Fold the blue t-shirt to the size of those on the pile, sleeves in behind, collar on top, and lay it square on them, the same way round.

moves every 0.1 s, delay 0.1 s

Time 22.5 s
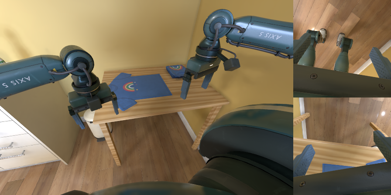C539 R547562333500600500416500446110e611519297 L458580313500600499584500554110e404529262 E467539

hold
R498500501501501500500 L498500498500498500500
R494501502501502501497 L494501494500495500494
R490502504502504501500 L489502489500492500500
R486503506503506501500 L485503485500489500492
R483503507505507502500 L482504482500486500500
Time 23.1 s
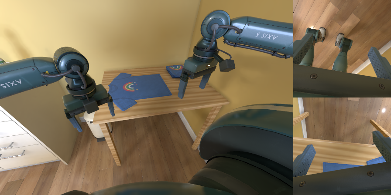C539 R543563335499600503413500451107e610519299 L454581309500600500578500563100e399529259 E467539

R480503508506508502495 L480504480500484500495
R479503508506508503500 L479504478500483500500
R479503509505508503500 L477504477500482500495
R479503509505508503500 L477505478500483500500
R479503509506509502495 L478504478500483500495
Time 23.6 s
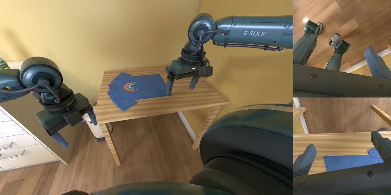C539 R532564339496599513407501464102e604509303 L443583298500600500555500583090e388530247 E467539

R479503509506509502500 L479504478499483500500
R480503509505508503500 L478504478499483500495
R480503509505508503500 L478505478500483500500
R480503509506509503496 L478504477500482500496
R479503508506509502500 L478504477500482500500
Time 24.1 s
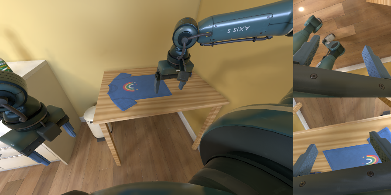C539 R522566344495597524402500480093e594498306 L432585287500600500527500596076e379531233 E467539

R479503508506508502497 L478504478500483500495e488500470
R480503509505508503500 L478505478500483500500e490500470
R480503509505508503500 L478504478500483500495
R480503509506508503500e477491509 L478504478500483500500
R480503508506508502495e478496512 L478504478499483500495
